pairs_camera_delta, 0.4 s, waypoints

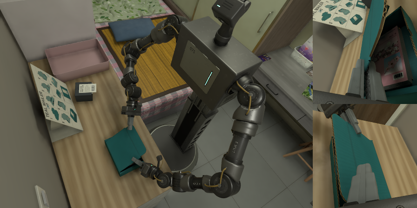R -151 136 1150, -9 99 -5, -67 -10 -74, 0. L -122 311 1125, -81 -37 45, 35 32 88, 5. Base. Camera 1227, 14 -56 -82

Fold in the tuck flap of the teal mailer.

R: position x=+39 y=+48 z=-8 rotation rx=+9.2 ry=+14.1 rz=+0.7 grip=+1 | L: position x=+0 y=+1 z=+0 rotation rx=+0.5 ry=-0.1 rz=+0.1 grip=-5 | base forward=+0 left=+0 turn_left=+0.0
